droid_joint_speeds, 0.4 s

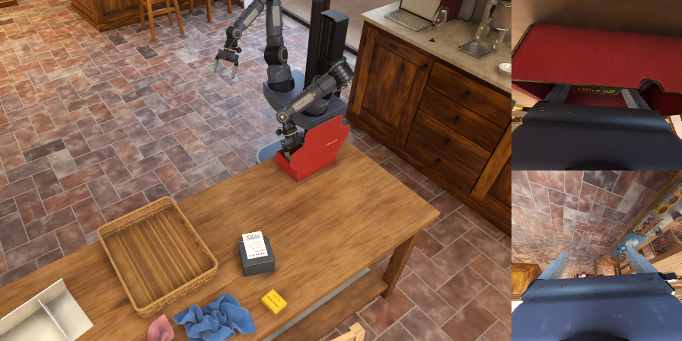R joints -22 -10 -28 129 -12 31 -27, 385 -250 914, 49 21 -85, -40 92 0, 110. L joints 46 31 39 117 -87 72 137, 384 432 792, -1 58 -82, -100 -2 0, 95. Torso joints 397. Base. Camera 1346 1466 2112, -40 -58 -71, -82 57 0

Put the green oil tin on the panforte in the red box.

[0.00, 0.00, 0.00, 0.00, 0.00, 0.00, 0.00, 0.00, 0.00, 0.01, 0.00, 0.00, 0.00, 0.00, 0.00, 0.02, 0.000, 0.000, 0.000, 0.000]
